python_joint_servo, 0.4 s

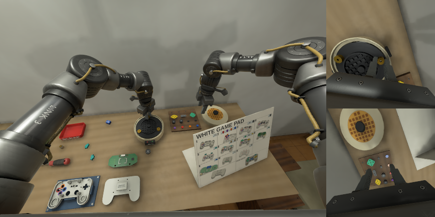R joints 100 21 -120 78 -66 12 55, 624 -249 156, 0 0 -100, -100 -5 0, 50. L joints 92 -2 -133 62 -50 20 -144, 635 71 76, 0 0 -100, 82 -57 0, 19. Torso joints 803. Base. Camera 156 -29 700, 65 1 -76, -1 -100 -2
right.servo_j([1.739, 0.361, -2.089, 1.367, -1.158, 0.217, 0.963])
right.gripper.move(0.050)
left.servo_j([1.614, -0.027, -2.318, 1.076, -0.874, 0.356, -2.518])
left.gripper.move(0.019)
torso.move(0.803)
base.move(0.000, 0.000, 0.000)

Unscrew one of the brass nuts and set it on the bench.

right.servo_j([1.736, 0.362, -2.090, 1.369, -1.156, 0.215, 0.964])
left.servo_j([1.507, 0.013, -2.034, 0.970, -1.126, 0.196, -1.851])
left.gripper.move(0.000)
torso.move(0.805)
